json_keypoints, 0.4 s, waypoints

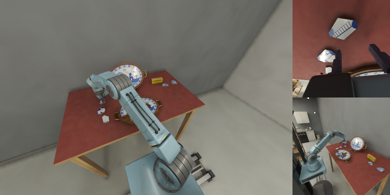R 666 255 46, 0 0 -100, 48 -88 0, 63. Base. Camera 15 152 626, 66 -29 -69, -40 -92 0
{"arm": {"points": [666.8, 254.9, 165.9, 646.6, 291.6, 46.1, 686.2, 218.7, 45.8]}, "base": [0.0, 0.0, 0.000]}

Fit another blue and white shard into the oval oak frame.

{"arm": {"points": [674.0, 282.1, 177.9, 645.8, 318.9, 58.1, 701.9, 246.0, 57.8]}, "base": [0.0, -0.3, 0.000]}
